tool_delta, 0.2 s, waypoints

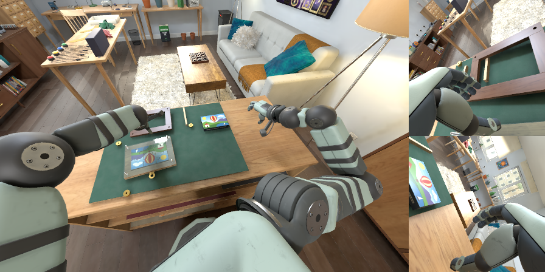R 235 442 462, 6 91 41, -47 -34 82, 63, tips 13 1 104, 20 77 106, 6 77 106, -8 34 55. L -277 496 427, 8 99 15, 73 4 -68, 54, tips 13 -6 104, 18 -73 105, 4 -73 105, -11 -73 102. Base. Head -34 52. Camera 600, 0 79 61, 100 0 0

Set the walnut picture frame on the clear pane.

R500500500500500500499t500500500i500500500m500500500r500500500 L513481506497496530501t500500500i500500500m500500500r500500500 B500500500
